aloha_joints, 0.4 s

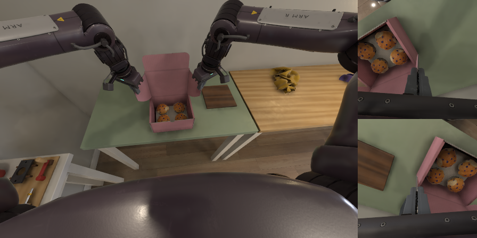R joints 115 36 -112 96 -72 13 -61, 555 -154 242, 18 9 -98, -51 86 -2, 2. L joints 115 36 -111 95 -72 12 -61, 555 150 243, 19 -9 -98, 51 86 2, 2. Torso joints 798. Base. Head -6 57. Camera 126 -7 645, 53 -5 -84, -10 -100 0
[2.001, 0.628, -1.932, 1.666, -1.260, 0.215, -1.067, 0.02, 2.010, 0.636, -1.947, 1.670, -1.251, 0.221, -1.062, 0.02, 0.798, 0.000, 0.000, 0.000, -0.098, 1.000]

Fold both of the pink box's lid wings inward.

[2.025, 0.559, -1.947, 1.807, -1.237, 0.086, -0.466, 0.00, 2.027, 0.564, -1.952, 1.806, -1.238, 0.086, -0.460, 0.00, 0.798, 0.000, 0.000, 0.000, -0.097, 1.000]
